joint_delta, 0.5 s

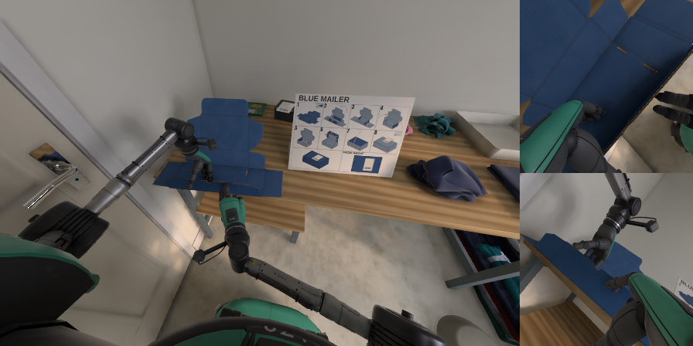R joints 26 3 -77 83 -60 -48 87, 420 208 799, 61 30 -73, 65 32 68, 96, tips 15 -12 123, 24 104 125, 5 107 125, -10 40 66, -22 39 60. L joints 37 42 -26 84 48 -95 6, 477 331 829, -53 10 -84, -83 13 54, 96, tips 15 12 123, 21 -106 124, 4 -107 125, -12 -107 121, -28 -103 103. Torso joints 276. Base. Head 12 42. Camera 118 15 1329, 66 15 -74, 21 -98 -2

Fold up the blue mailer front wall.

R500507496506490508508499t500500500i500502500m501500500r500500501l501500500 L506493491477501491492500t500499500i500500500m500492499r500500500l500498500 B500500500
